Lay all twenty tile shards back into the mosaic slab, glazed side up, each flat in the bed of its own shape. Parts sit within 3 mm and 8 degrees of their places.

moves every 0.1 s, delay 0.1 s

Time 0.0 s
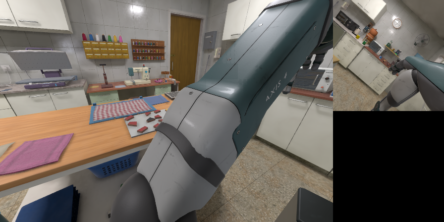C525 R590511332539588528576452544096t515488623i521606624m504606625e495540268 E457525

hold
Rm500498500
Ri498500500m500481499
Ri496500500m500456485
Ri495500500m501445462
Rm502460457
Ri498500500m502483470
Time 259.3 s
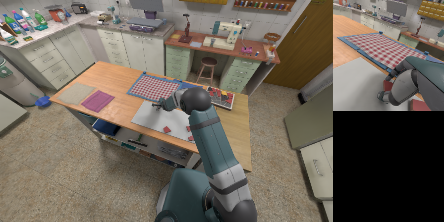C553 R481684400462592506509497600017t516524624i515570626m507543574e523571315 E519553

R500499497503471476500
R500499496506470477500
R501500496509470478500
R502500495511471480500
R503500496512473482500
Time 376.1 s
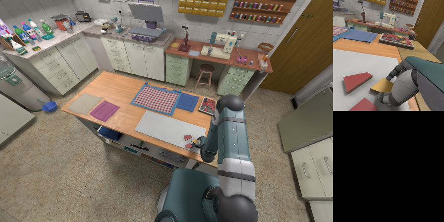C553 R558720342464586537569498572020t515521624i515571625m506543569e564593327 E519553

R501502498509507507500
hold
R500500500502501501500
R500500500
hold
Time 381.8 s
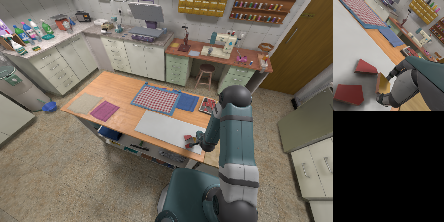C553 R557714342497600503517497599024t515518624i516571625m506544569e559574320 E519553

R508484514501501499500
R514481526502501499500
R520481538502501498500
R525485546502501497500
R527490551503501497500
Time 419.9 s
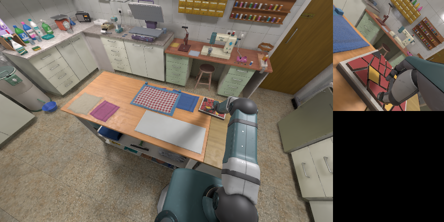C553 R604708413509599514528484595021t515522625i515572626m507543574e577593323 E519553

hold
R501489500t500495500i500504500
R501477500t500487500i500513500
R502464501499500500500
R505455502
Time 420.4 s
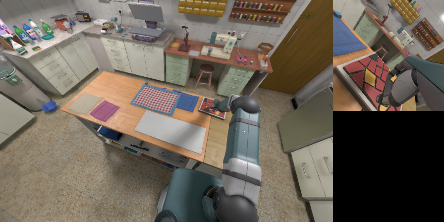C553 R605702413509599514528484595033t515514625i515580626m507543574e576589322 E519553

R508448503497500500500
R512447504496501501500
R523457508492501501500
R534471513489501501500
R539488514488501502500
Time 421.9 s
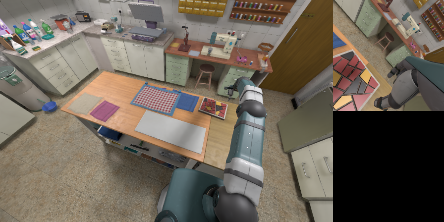C553 R628674420505599488530510595040t515509625i515585626m507543574e584594320 E519553

hold
hold
hold
hold
hold
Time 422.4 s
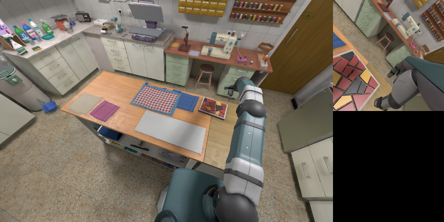C553 R628674420505599488530509595040t515509625i515585626m507543574e584594320 E519553

done
